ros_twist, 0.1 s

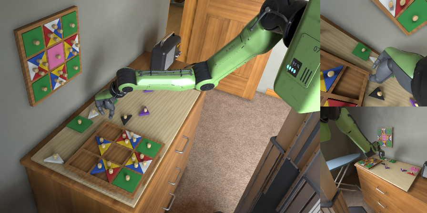R 504 -438 75, -11 1 -99, 62 -78 -7, 13, tips 15 27 125, 15 66 125, 7 43 74, -10 40 66. Base. Camera 668 413 802, -33 -72 -61, -94 33 11

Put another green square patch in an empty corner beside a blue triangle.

twist: {linear: {x: -0.043, y: -0.227, z: -0.001}, angular: {x: -0.11, y: -0.11, z: -0.59}}
gripper: {position: 0.013}
thumb: {thumb_x: 0.000, thumb_y: 0.000, thumb_z: 0.000}
index: {index_x: 0.000, index_y: 0.000, index_z: 0.000}
middle: {middle_x: 0.000, middle_y: 0.000, middle_z: 0.000}
ring: {ring_x: 0.000, ring_y: 0.000, ring_z: 0.000}
cmd_vel: {linear: {x: 0.000, y: 0.000}, angular: {z: 0.00}}
